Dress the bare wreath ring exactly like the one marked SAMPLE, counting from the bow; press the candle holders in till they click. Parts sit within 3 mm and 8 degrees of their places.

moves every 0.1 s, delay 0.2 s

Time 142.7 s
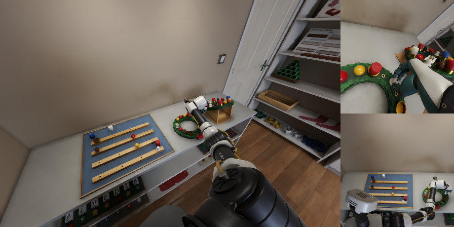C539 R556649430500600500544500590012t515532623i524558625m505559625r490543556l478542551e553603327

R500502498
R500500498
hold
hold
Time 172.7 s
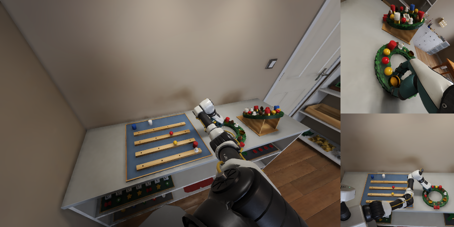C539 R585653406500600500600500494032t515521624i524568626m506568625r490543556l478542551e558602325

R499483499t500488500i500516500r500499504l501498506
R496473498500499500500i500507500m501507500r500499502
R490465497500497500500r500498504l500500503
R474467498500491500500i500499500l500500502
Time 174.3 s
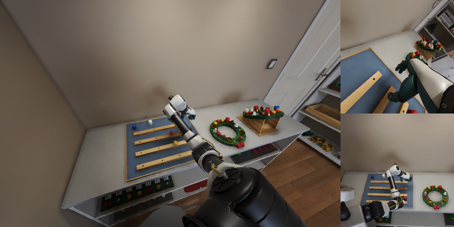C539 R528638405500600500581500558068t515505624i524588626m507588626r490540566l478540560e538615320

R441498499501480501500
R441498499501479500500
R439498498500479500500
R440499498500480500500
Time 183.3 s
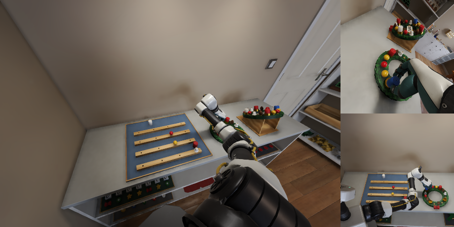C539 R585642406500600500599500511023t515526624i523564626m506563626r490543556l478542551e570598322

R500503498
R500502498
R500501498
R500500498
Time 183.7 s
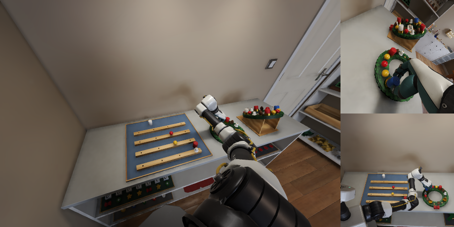C539 R585644406500600500599500511023t515526624i523564626m506563626r490543556l478542551e570598321

R500501498
R500502498
R499503498
R499504499
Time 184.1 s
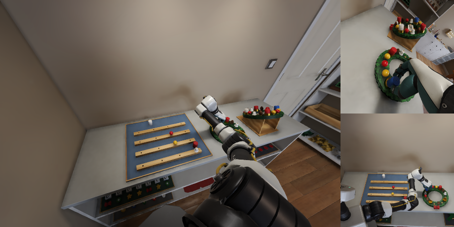C539 R585645406500600500599500511023t515526624i523564626m506563626r490543556l478542551e570599321

R499503499
R499502498
hold
hold
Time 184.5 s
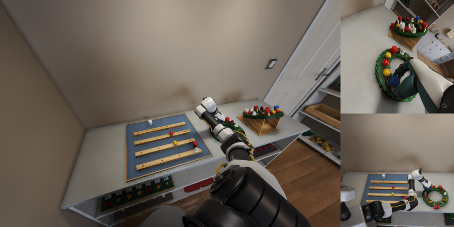C539 R585647406500600500599500511023t515526624i523564626m506563626r490543556l478542551e569600321

Rt501510498
R499498499t500505499i500498499m500497499
R499497499t500499500i500501500m500501500
R499496498t500498500i500503500m500503500
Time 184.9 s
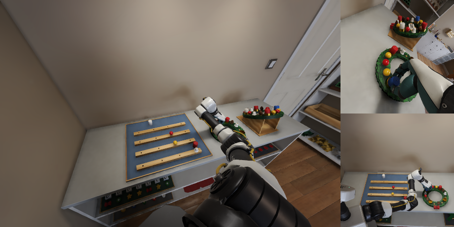C539 R585647406501600500599499511023t515526624i523564626m506563626r490543556l478542551e569600321

R500490498t500496500i500504500m500504500
R499484498t500487500i500515499m500516499r500499502l500499501
R492477499500497500500t500480500i500522499m500523499r500498506l500500503
R483475500500494500500t500486500i500518500m500518500r500499505l500499504
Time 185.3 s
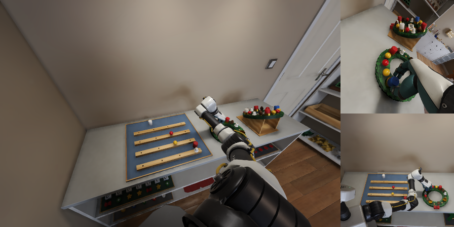C539 R585645406500600500599499511030t514522624i524568626m506567626r490543556l478542551e569600321

R467481502500489500500i500509500r500499503l501498506
R453490503500484501500t501499500m500502500r500498503
R444496503500481500500r500498504
R443497504500481500500r500499503l500500502
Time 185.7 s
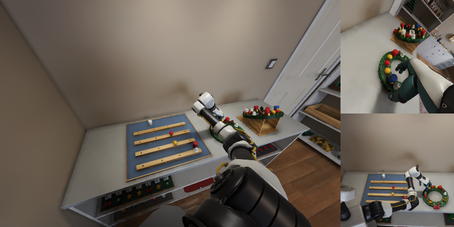C539 R576638407500600500598500522067t514506624i524588625m506588626r490541561l478540557e570598322

R442499505500481500500
R442499505500480500500r500501501
R443499504500480500500r500501501
R443498504500480500500
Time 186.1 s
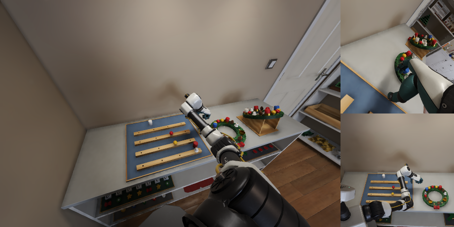C539 R554638409500600500588500547067t515506624i524588625m506588625r490539565l478539559e560606321

R442498504500480500500
R442498504500480501500
R442499504500481501500
R444499504501481500500
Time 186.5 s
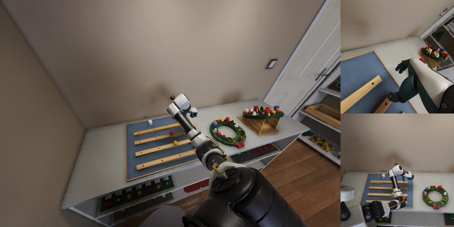C539 R531638411501600500572500569067t515506624i524588625m506588625r490540566l478539559e544613321

R444498504501480500500
R444498504500480500500
R442498504500480501500
R443498504500481501500
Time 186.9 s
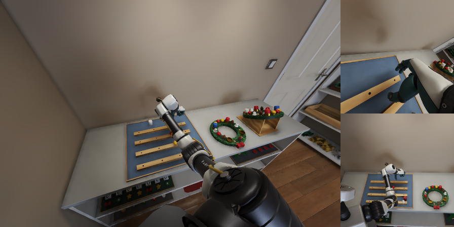C539 R508638412501600500551500586067t515506624i524588625m506588625r490540566l478539559e528615320

R443498504501481500500
R443498504501481500500
R445499503501481500500
R449500503500482501500
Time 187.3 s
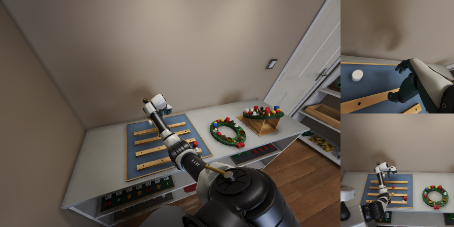C539 R485638414501600500526500597067t515506624i524588625m506588625r490540566l478539559e513613320

R456503502500485501500
R465506502501488501500
R478509500501492500500
R489510499
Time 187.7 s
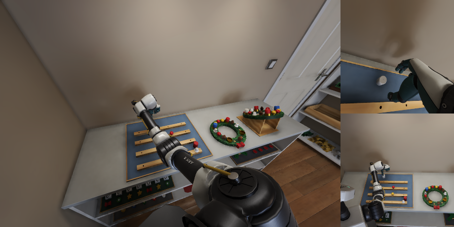C539 R466639416500600500503500600067t515506624i524588625m506588625r490540566l478539559e501607320

R497506499
R500502499
hold
hold
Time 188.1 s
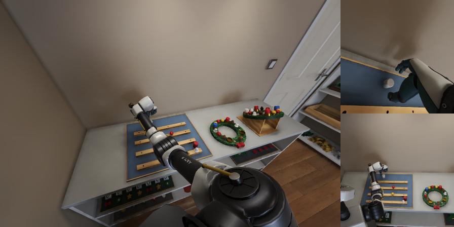C539 R462643416500600500498500600067t515506624i524588625m506588625r490540566l478539559e497605320

R500498499
R500498499500499500500
hold
hold
hold
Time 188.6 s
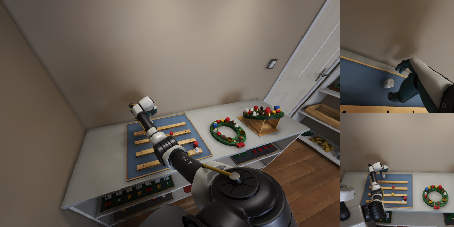C539 R462643416500600500497500600067t515506624i524588625m506588625r490540566l478539559e498605320

R500508498t500513500i500487500m500488500
R500518499
R500522498t500512500i500488500m500488500
R500517499t500510500i500488500m500488500
R500511498t500509500i500488500m500488500
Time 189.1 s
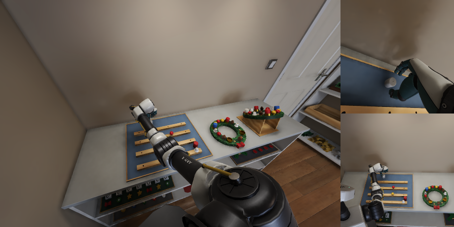C539 R462648417501600500497500600045t515517624i524577625m506577625r490540566l478539559e498605320

R500505498t500509500i500493500m500493500
Rt500503500i500495500m500494500
Rt500501499i500498499m500498499
Rt500507498i499495499m500495498r500500498l501500499
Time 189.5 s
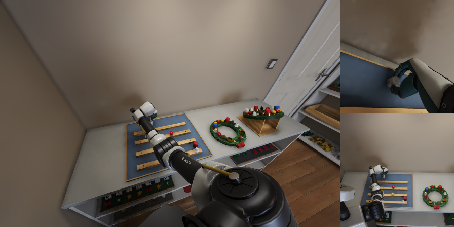C539 R462652417500600500497500600025t515526625i524566626m506566626r490540566l478539559e498606319

Rt501515496i499493498m500493497r500500497l501500497
Rt501517495i499493498
R500495499t502517495i499492497m500492497r500500497l500500497
R500490499i499492498r500500497
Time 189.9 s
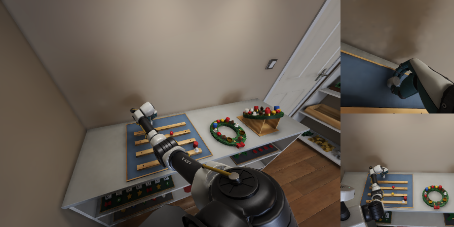C539 R462653416500600500497500600023t515526624i524564625m506564625r490540564l479540557e498606319

R500482499t502516496l500500498
R500475498r500500497l501501498
R500469498
R500466499r500501497l500501498
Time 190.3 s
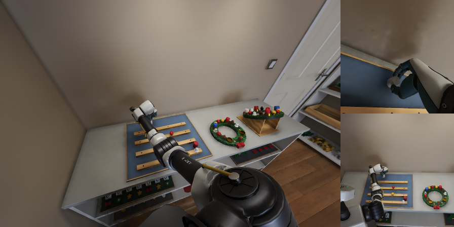C539 R462649416500600500497500600023t515527624i524564625m507565625r490540560l479540555e498606319

R500468499
R500473499
R500482498r499501499l500501498
R500490499
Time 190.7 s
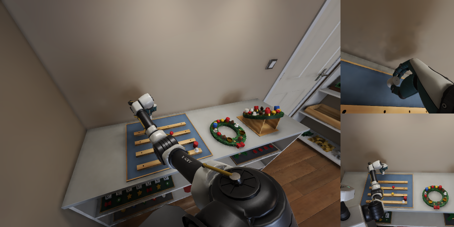C539 R462637416500600500497500600023t515527624i524564625m507565625r491541557l479541552e497604321

hold
Rr500501499
R500498498
B500500499
B498496492
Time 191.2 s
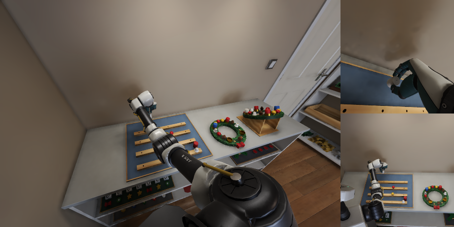C539 R462634417500600500497500600023t515527624i524564625m507565625r490542556l478542551e497603321

B494490477
B489484461
B485478448
B482473437
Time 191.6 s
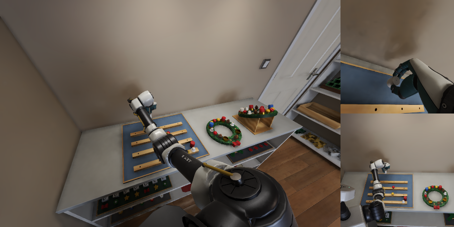C539 R463634417501600500497500600023t515527624i524564625m507565625r490542556l478542551e497603321

B481471432
B480470429
B481472432
B483474438
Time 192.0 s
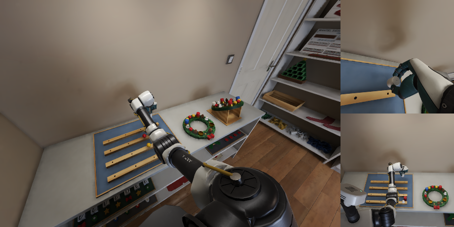C539 R462634416500600500497500600023t515527624i524564625m507565625r490542556l478542551e493603320

B486479451
B490485464
Rt503516496i498491497r500501500 B495492480
hold
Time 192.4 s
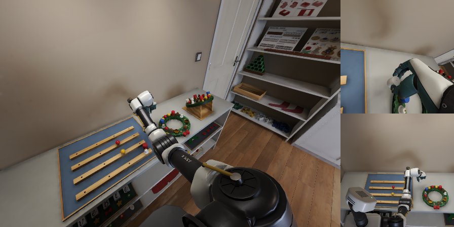C539 R461634416500600500497500600023t515527624i524564625m507565625r490542556l478542551e493603320

hold
hold
hold
hold
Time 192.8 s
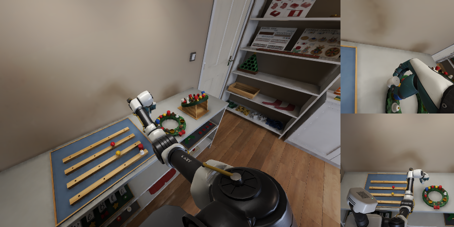C539 R461634416500600500497500600023t516526624i524564625m507564625r490543556l478542551e497603321

hold
hold
hold
hold
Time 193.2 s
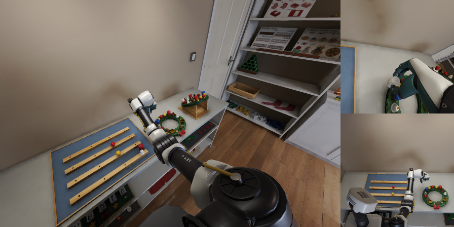C539 R462634416500600500497500600023t516526624i524564625m507564625r490543556l478542551e497603321

hold
hold
R508498499
R518498499
R530498500
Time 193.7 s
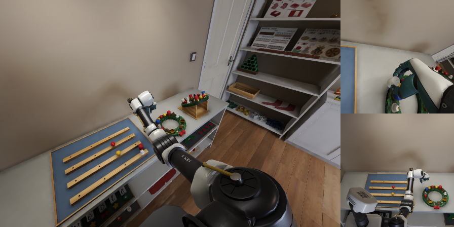C539 R462634416500600500497500600023t516526624i524564625m507564625r490543556l478542551e497603321

R538498501
R548497502
R554498501
R559498501500501500500
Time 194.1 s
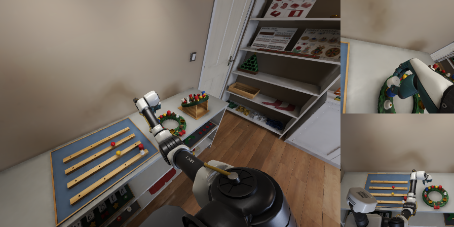C539 R472634417500600500497500600023t516526624i524564625m507564625r490543556l478542551e505607322

R559498502
R560497502
R559497502t501517496
R558498502
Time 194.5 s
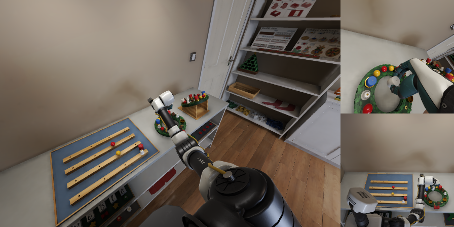C539 R494634419500600500498500600023t516526624i524564625m507564625r490543556l478542551e524612323

R554499502
R543505501
R529511500500501500500
R515515499
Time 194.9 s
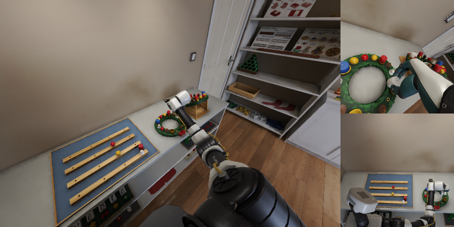C539 R517634420500600500498500600023t516526624i524564625m507564625r490543556l478542551e547609324

R505514499
R500509499
R500505499
hold
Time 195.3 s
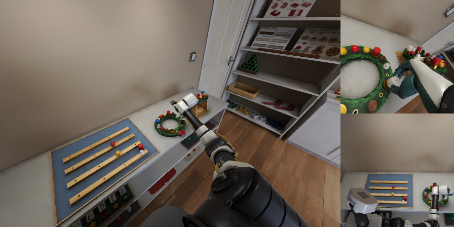C539 R525640421500600500499500600023t516526624i524564625m507564625r490543556l478542551e554608322

hold
hold
hold
hold
R499499498
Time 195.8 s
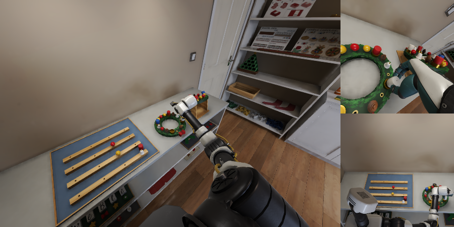C539 R525642421500600500499500600023t516526624i524564625m507564625r490543556l478542551e553609322

R500501498
R500503498
R500504498
R500503498
R500502499
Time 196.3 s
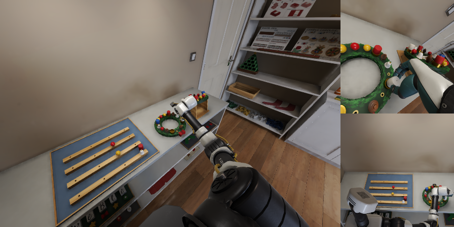C539 R525643421500600500499500600023t516526624i524564625m507564625r490543556l478542551e553609322

R500500499
R499500499
R500501499
R500503498
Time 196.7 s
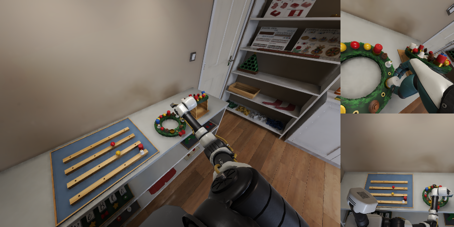C539 R525644421500600500499500600023t516526624i524564625m507564625r490543556l478542551e553610321

R500503498
R500504498
R500503499
hold
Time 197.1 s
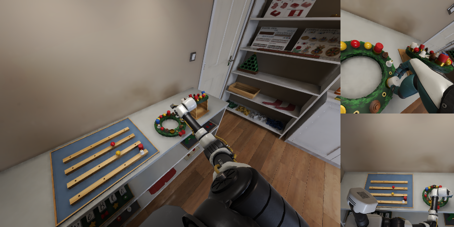C539 R525646421500600500499500600023t516526624i524564625m507564625r490543556l478542551e553610321

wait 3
Rt501513496i499494498m499494498
Rt500504499i500498499m500498499
R500497499t500499500i500501500m500501500
R500496499t500497500i500503500m501503500
R500490499t500495500i500505500m500505500
R498484497500499500500t500484500i500518500m500518500r500498503l500498504
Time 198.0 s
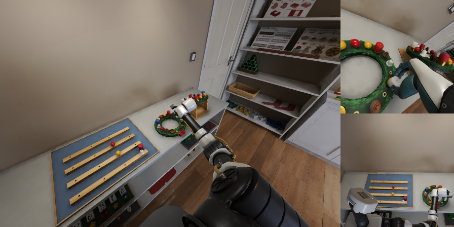C539 R525647421500600500499500600026t515524624i524565625m506565625r490543556l478542551e552611321

R493477493500497500500t500482500i500521500m500521500r500497504l500499503
R485476486500494500500t500487500r500499505l500498505
R474482476500489500500r500499503
R463490466500484500500l500500502
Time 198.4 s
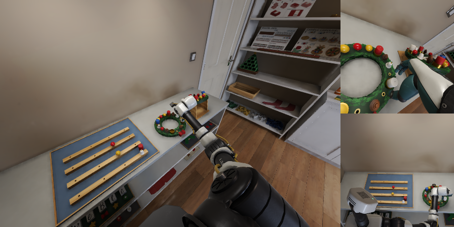C539 R523641419500600500496500600061t515509624i524584625m507585625r490541559l478540554e554610321

R457496461500482500500r500500502l501500502
R455498460500481501500r500500502
R455499460499481501500r500500502
R455499460499480500500r500500502l500500502
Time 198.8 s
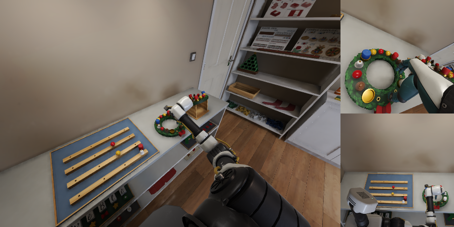C539 R509638407501600501475499597067t515505624i524588625m507588625r490540563l478540557e556612318

R455499461500481500500r500500502
R454499461500481500500r500500502
R454498460500481500500
R455498460499481500500
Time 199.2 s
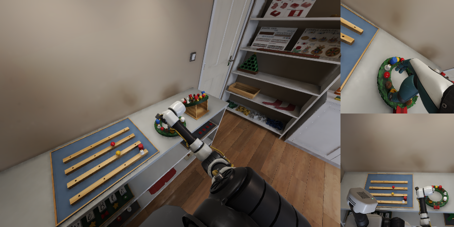C539 R491638391500600501451499587067t515505624i524588625m507588625r490540565l479539559e550620312

R456498461499481500500
R455499461499481500500
R456499462500481500500
R458500463500482500500
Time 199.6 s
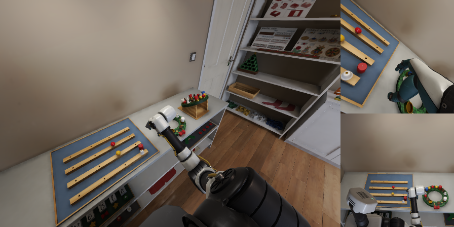C539 R474638376500600500430500571067t515505624i524588625m507588625r490540566l479539559e535627305

R465503468500485500500
R471507474500488501500
R482510483500492500500
R491510491
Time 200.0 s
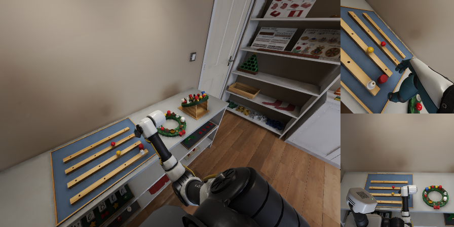C539 R459639362500600501415500553067t515505624i524588625m507588625r490540566l479539559e518631295

R497507496
R499504498
hold
hold
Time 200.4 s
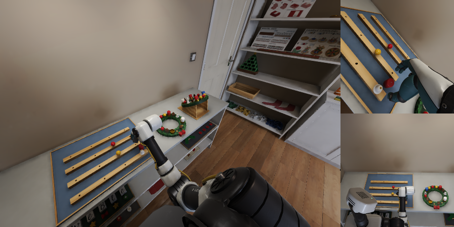C539 R455643359500600500413500549067t515505624i524588625m507588625r490540566l479539559e514632290

R500498499
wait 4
R500498499
hold
hold
R500508500t500512500i500487500m499488500
R500518500
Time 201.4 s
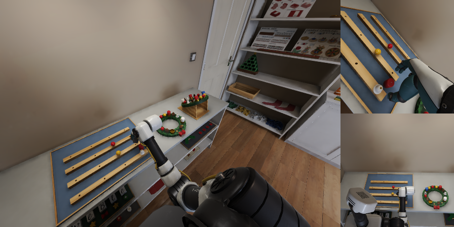C539 R455643359500600500413500549067t515505624i524588625m507588625r490540566l479539559e514632290

R501522499t500511500i499488500m500488500
R500518499t500510500i499488500m500488500
R500511499t500509500i500489500m500488500
R499505499t500510500i500491500m500490500
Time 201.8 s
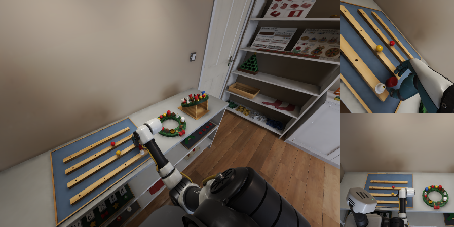C539 R455650360500600500413500549042t515518625i524574625m506575625r490540566l479539559e516633289

R500501499t500509500
Rt500500499i499500500m500499500
Rt500506498i499497499m500498499r500500499
Rt501512496i499494498m500494497r500500497l500500497
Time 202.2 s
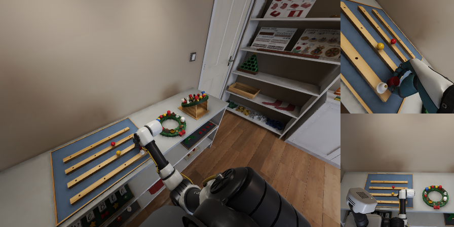C539 R455653360500600501413500549024t515526625i524565626m506565626r490540566l479539559e516634288

Rt501517496i499492498m500492497l501500497
Rr500500497
R500497499i499491498r500500497l501501498
R500491499m499492497l500500498
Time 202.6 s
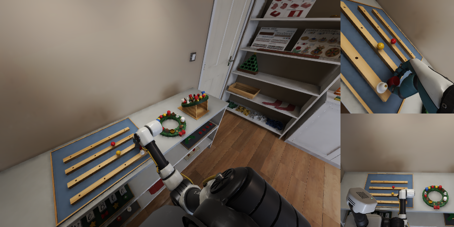C539 R455653360500600500413500549022t515527624i523564625m506564625r490540563l479539557e516634288

R499482499r500500497l500500498
R500471500r500500497l500500498
R504463502500501500500
R516461509500506500500r500501498l500501498
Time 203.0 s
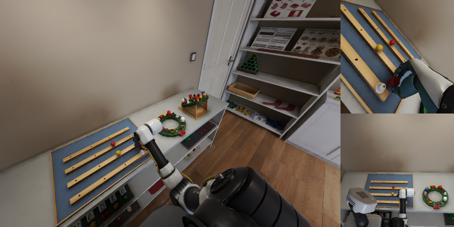C539 R455649360500600500413500549022t515527624i524564625m506564625r490540560l479540554e516634288

R529465518500512500500
R540478525499516500500
R546489529499518500500r499501499l500501499
R549496530500519500500
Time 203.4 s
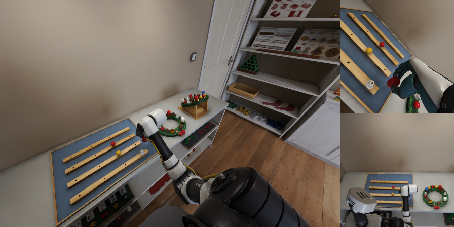C539 R463635365500600501419500558022t515527624i524564625m506563625r491541558l479541552e519631297

R549498531501520500500
R548498531501520500500r500501499
R548498531500520500500
R547499530500519500500
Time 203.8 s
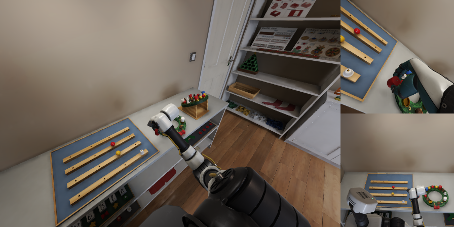C539 R482634378500600500437500577022t515527624i524564625m506563625r490542557l478542551e540626306

R544501528500518500500
R534507521501514500500
R523512514501510500500
R511515507
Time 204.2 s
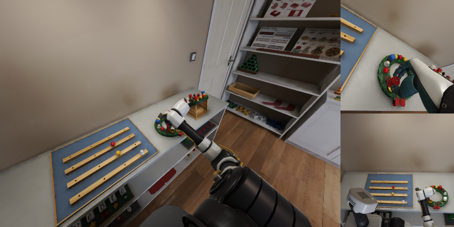C539 R500635390500600500459500591022t515527624i524564625m506563625r490542556l478542551e560616312

R504513502
R499509499
R499505499
hold
